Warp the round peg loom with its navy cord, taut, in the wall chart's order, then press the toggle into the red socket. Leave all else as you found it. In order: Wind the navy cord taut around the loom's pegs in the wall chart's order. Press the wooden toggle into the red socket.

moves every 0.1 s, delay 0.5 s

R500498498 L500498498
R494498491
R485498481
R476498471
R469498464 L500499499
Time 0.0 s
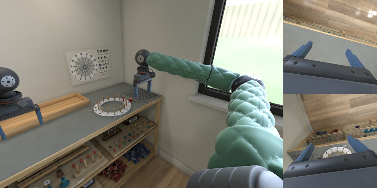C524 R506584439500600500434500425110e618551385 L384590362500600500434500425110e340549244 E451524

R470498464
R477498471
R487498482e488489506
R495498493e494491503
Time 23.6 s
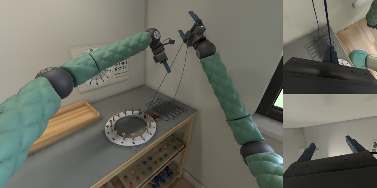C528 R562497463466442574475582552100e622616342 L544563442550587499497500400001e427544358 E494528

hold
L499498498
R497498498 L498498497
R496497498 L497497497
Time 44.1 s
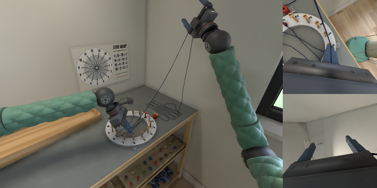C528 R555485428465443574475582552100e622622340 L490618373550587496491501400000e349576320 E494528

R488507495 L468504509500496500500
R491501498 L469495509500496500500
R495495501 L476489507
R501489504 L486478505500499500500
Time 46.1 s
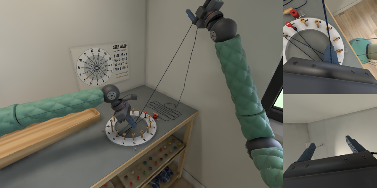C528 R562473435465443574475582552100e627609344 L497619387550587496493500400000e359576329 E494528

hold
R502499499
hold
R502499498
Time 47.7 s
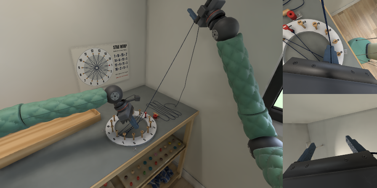C528 R563472435465443574475582552100e629608344 L497618387549587496493499400000e359576329 E494528

R501495500
R500497499 L498499499
hold
L499497499500500500530
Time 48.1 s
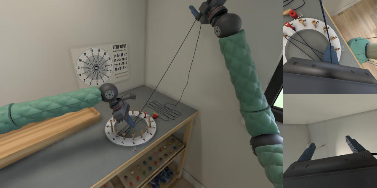C528 R565469436465443574475582552100e630605344 L493614384550586497494501400000e354575326 E494528

R500495499 L501486502
R502492500 L503473505
R503491500 L505460508e510482511
R503491500 L508450511e515477515
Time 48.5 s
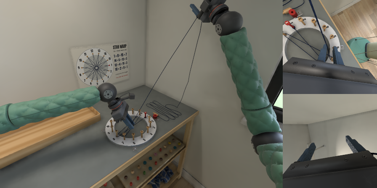C528 R566468436465443574475582552100e631604344 L492614384550587497493500400020e354575325 E494528

R503492500 L516447513e521477519
R503493500 L524447515500501500500e528478523
R503492500e500499501 L529447516e534478525
R502492500 L530446517501501500500e537475524
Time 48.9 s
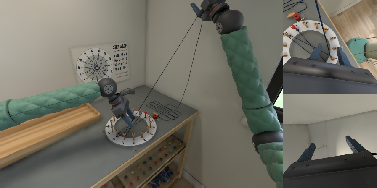C528 R567466437465443574475582552100e632602345 L493604386550587497493500400050e356570327 E494528

R501492500 L530447517501501500500e538475523
R501491499 L530446516500501499500e539474521
R501493500 L530446516500501499500e543475521
R501493500 L529447516501501500500e542475518
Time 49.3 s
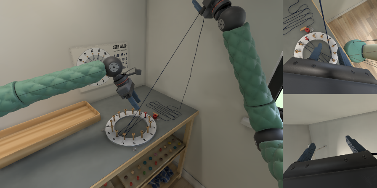C528 R568464438465443574475582552100e632600345 L503582393550587496492500400050e366558336 E494528

R500493500 L530446517501501500500e545475517
R501494499 L529448516500501500500e547474515
R501493499 L529449516e547474512
R500493499 L530450515501501499500e548474510
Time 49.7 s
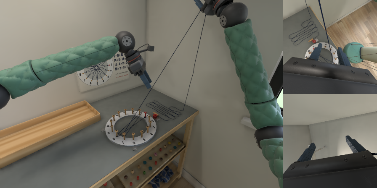C528 R569461438465443574475582552100e632597346 L516559401550587495491500400050e382545345 E494528

R500494499 L530458514
R500494500 L531468512
R501494500 L534476512
R501494500 L536480511
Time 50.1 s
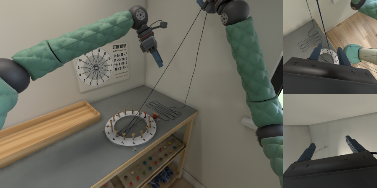C528 R570459439465443574475582552100e633595346 L529536409549587494489500401050e400531350 E494528

R501495499 L529482509
R500494499 L518483506500500500490
R499494498 L507489502
R498495498 L501495499501500500460
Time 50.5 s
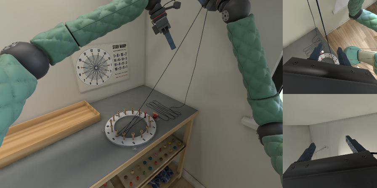C528 R571457439465443574475582552100e633593346 L544522415550586494488500401050e419522353 E494528

R499495499 L498498499501500500460
hold
R501496499
hold
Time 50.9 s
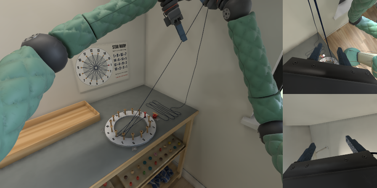C528 R572456440465443574475582552100e633591346 L553516418550587493488500401041e430517353 E494528

R500497499
hold
R498497498
hold
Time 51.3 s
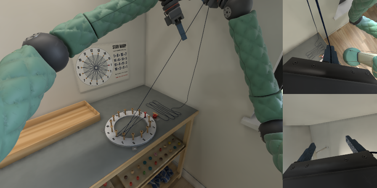C528 R572455440465443574475582552100e634590346 L553516419549587494488500401001e431517353 E494528

R498498498
hold
R498498498
R496498498
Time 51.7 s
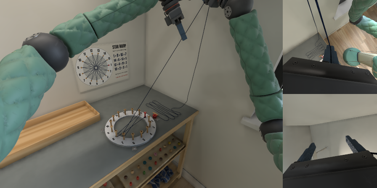C528 R572454440465443574475582552100e634590346 L553516419549587494488500401001e431517353 E494528

hold
hold
hold
hold
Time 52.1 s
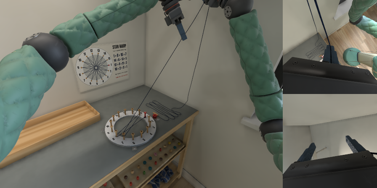C528 R572454440465443574475582552100e634590346 L553516419549587494488500401001e431517353 E494528

hold
hold
hold
hold
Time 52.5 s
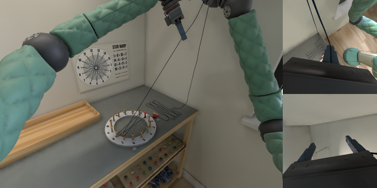C528 R572454440465443574475582552100e634590347 L553516419549587494488500401001e431517353 E494528

R498497498 L485494506500498499500e500500501
L470490514500496499500
R497497498 L456489522500495500500
L449493527500494500500
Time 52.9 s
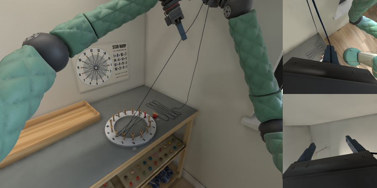C528 R572454440465443574475582552100e634590347 L553516419549587494488500401001e431517353 E494528

L444495529500493500500e482503498
R500497498 L441496530500492500500e481502497
L441496529500492500500e484503498
R499496498 L439499529500493500500e485505498
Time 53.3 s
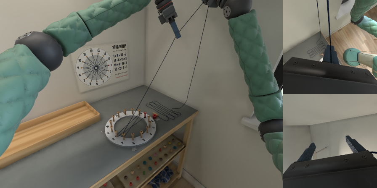C528 R571454440465443574475582552100e634590347 L542513425550587496493500400001e424516352 E494528

L439501528500493500500
L440503526501493500500
R499497498 L449505520501494501500
L457507515500495501500
